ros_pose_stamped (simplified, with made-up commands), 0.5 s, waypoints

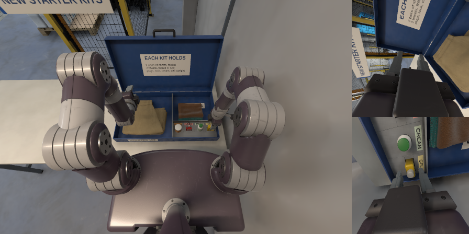R 395 -239 908, 0 0 -100, 100 1 0, 44. L 477 234 1145, 91 11 -39, -38 -13 -92, 42. Base. Head 0 62. Camera 7 0 1745, 47 0 -88, 0 -100 0
right_pose: {position: {x: 0.3946, y: -0.2392, z: 0.9079}, orientation: {x: -0.705, y: -0.709, z: 0.001, w: 0.001}}
right_gripper: {position: 0.0439}
left_pose: {position: {x: 0.4773, y: 0.2339, z: 1.1447}, orientation: {x: -0.647, y: 0.528, z: -0.382, w: 0.397}}
left_gripper: {position: 0.0420}
base: {forward: 0.0000, left: 0.0000, turn_left: 0.000}
head: {pan: -0.001, tilt: 1.084}

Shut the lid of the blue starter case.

right_pose: {position: {x: 0.3819, y: -0.2370, z: 0.9487}, orientation: {x: -0.705, y: -0.709, z: 0.001, w: 0.004}}
left_pose: {position: {x: 0.5365, y: 0.1822, z: 1.2099}, orientation: {x: -0.609, y: 0.527, z: -0.433, w: 0.405}}
base: {forward: 0.0002, left: 0.0000, turn_left: 0.000}
